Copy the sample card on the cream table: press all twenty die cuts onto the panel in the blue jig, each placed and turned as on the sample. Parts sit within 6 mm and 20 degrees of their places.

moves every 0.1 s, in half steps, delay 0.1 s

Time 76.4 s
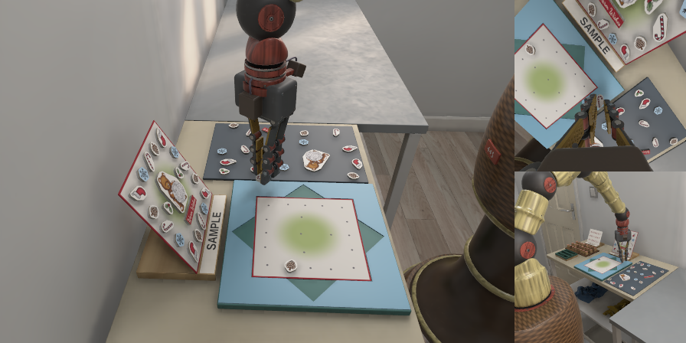C538 R505605388501600500423501563014e583466400

R541500402498492499500
R541502402498492499500
R541504402498492499500
R541508402500492500500
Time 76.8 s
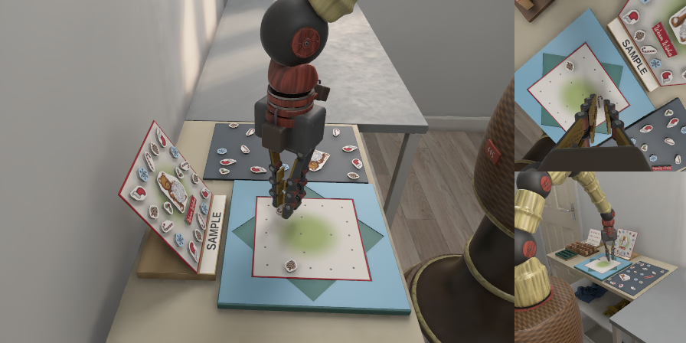C538 R513606367501600500419501558014e586465389

R538508405499492502500
R530506426497494501500
R521502452
R512500481
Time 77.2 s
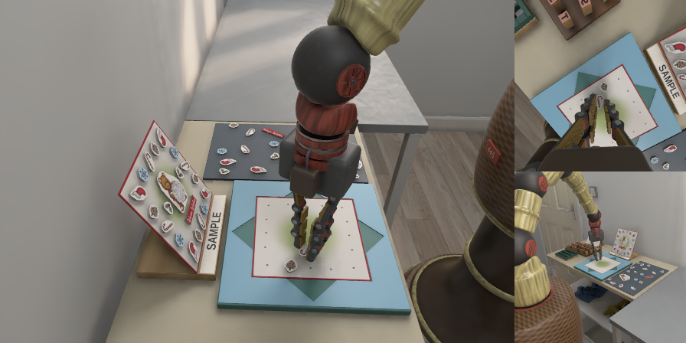C538 R520608348500600500416500554014e590466378

R506498496
hold
hold
R502504501
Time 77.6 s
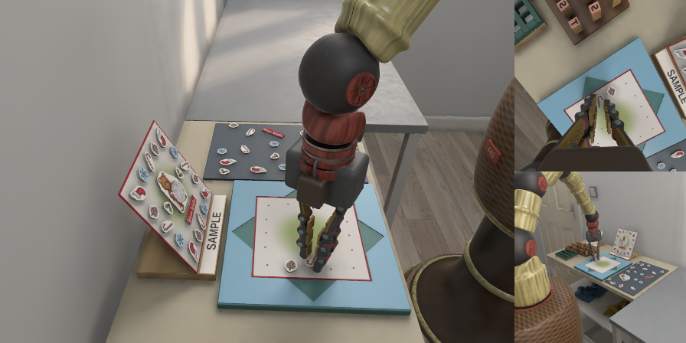C538 R521609345501600499416501554014e590466377

R502510501
R502514501
R502508501500498500510
R504504501500500500507
